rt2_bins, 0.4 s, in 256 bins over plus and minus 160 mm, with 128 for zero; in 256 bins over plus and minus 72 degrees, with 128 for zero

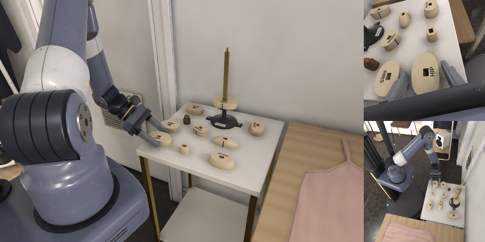R 403 125 19, 31 -71 -63, -91 -41 1, 69. Base. Camera -46 -388 507, 63 57 -54, 64 -76 -5

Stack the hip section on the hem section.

0 128 128 128 128 127 128 140 128 128 128
